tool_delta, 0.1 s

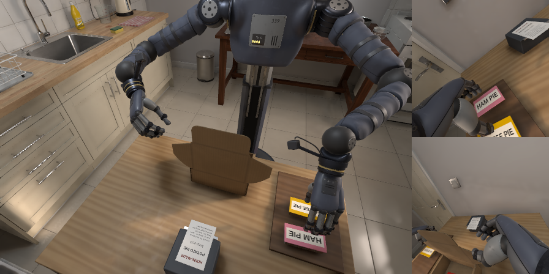R -136 423 500, 77 57 -27, -32 0 -95, 26, tips 15 26 124, 21 68 125, 4 68 125, -12 69 122, -28 70 109. L 282 575 292, 0 100 1, 29 -1 96, 74, tips 15 -2 125, 21 -91 125, 4 -91 125, -13 -92 122, -28 -93 108. Camera 680, -1 69 73, 100 1 0

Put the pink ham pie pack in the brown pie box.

R500500500500500500499t500499500i500499500m500500500r500500500l500500500 L499473502501499499501t500500500i500500500m500500500r500500500l500500500
